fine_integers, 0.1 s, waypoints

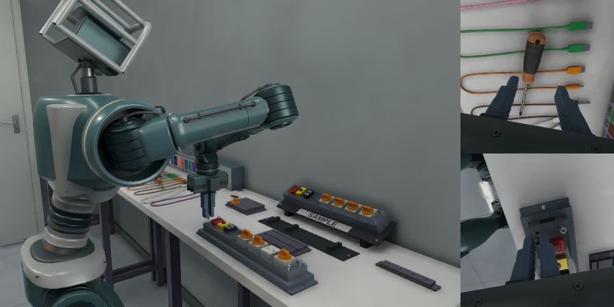R 318 -72 921, 0 0 -100, 100 0 0, 8. L 460 590 963, 1 -1 -100, 96 -29 1, 50. Base. Camera -197 -939 1288, 56 81 -18, 82 -57 -1
31827,-7157,92127,-22169,-22244,-8,776,46046,59049,96324,25078,18701,80,5017,0,0,0

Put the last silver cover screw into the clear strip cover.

32022,-6976,91540,-22134,-22327,46,0,46031,59027,96312,25100,18679,97,4918,2,63,2
